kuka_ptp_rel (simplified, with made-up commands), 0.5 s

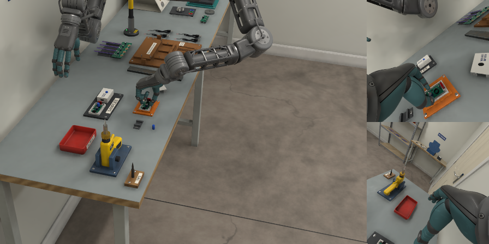R joints 35 5 -11 103 4 -100 12, 609 -184 1038, 0 0 -100, 100 0 0, 96, tips 15 -12 123, 21 106 124, 4 106 125, -13 107 122. L joints 37 34 -59 97 77 -62 -48, 451 35 834, 1 -5 -100, 3 100 -5, 11, tips 15 -29 124, 15 -65 126, 7 -44 72, -10 -40 65. Torso joints 378. Base. Camera 1992 475 1869, -80 -15 -57, -22 98 4

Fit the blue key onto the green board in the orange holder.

L: PTP_REL {A1 3.27, A2 -1.02, A3 2.05, A4 -4.80, A5 3.49, A6 -2.98, A7 -3.26}
L: GRIP(9.8)
L: SET_middle({middle_x 0.1, middle_y 1.2, middle_z 1.0})
